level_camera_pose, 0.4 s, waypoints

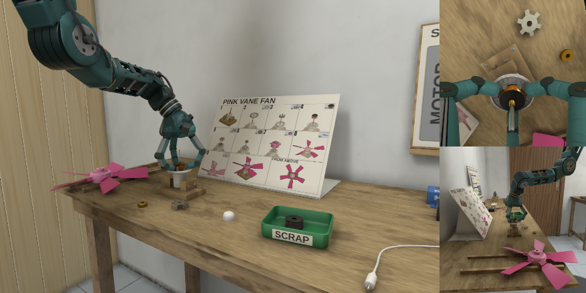R -117 182 752, 0 100 0, -99 0 13, 43, tips 0 -30 136, 26 15 136, -26 15 136. Base. Camera 1035, 0 16 99, 100 3 0
R471546438500600500401500513043t500500500i500500500m500500500 B500500500

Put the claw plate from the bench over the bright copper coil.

R471533438500600500401500512044i501501501m500500501
